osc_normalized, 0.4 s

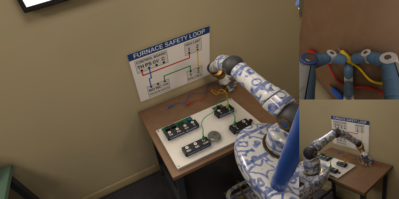R 634 -204 7, -8 -59 -80, 11 80 -59, 11, tips 0 -14 132, 12 5 132, -12 6 133. Base. Camera -289 593 947, 76 -16 -63, -35 -92 -19

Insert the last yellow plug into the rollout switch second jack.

[0.001, 0.002, 0.003, 0.000, 0.000, 0.000, 0.95, 0.000, 0.006, -0.014, -0.020, -0.012, -0.021, 0.020, -0.007, -0.020, 0.000, 0.000, 0.000]
